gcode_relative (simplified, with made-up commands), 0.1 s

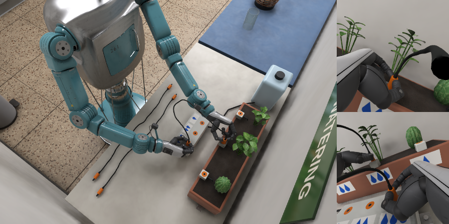R 622 -117 902, 27 88 -39, 96 -24 12, 2, tips 22 34 106, 18 58 108, 7 45 62. L 749 -56 978, 62 -70 -37, -78 -61 -15, 3, tips 21 -34 106, 18 -58 108, 6 -46 62. Base. Camera 773 -510 1914, -28 39 -88, 79 61 2

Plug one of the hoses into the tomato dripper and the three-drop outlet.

T1 G91 G1 X0.0 Y0.0 Z0.0 A0.0 B0.0 C0.0 S3.7
T1 M100 (thumb) 0.1 -1.1 0.2
T1 M100 (index) -0.1 1.3 -0.2
T2 G91 G1 X0.0 Y0.0 Z0.0 A0.0 B0.0 C0.0 S4.1
T2 M100 (index) -0.5 -1.3 -0.3
